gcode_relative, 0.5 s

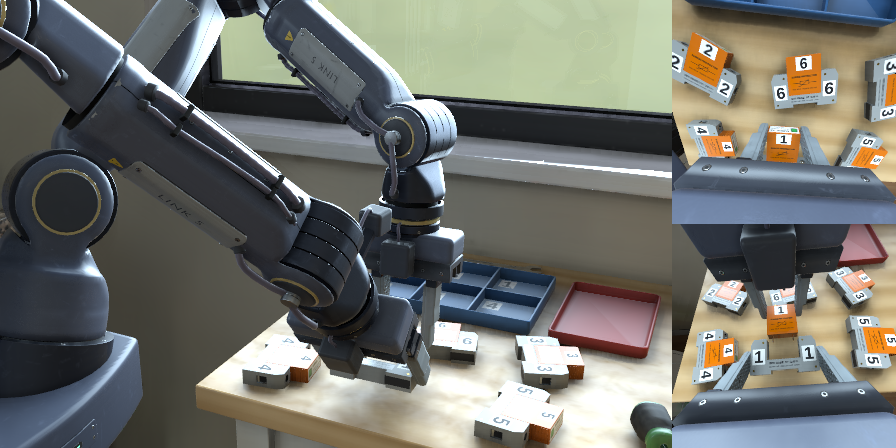R 417 262 49, -1 64 -77, 100 2 0, 89. L 416 343 48, -1 -7 -100, 100 1 -1, 45. Camera 709 -427 458, -42 85 -33, 90 44 -1

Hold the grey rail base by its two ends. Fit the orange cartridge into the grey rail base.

T1 G91 G1 X0.1 Y-0.1 Z0.0 A0.0 B0.0 C0.0 S79.4
T2 G91 G1 X-0.5 Y-4.2 Z-0.1 A0.2 B-0.6 C-0.4 S34.9
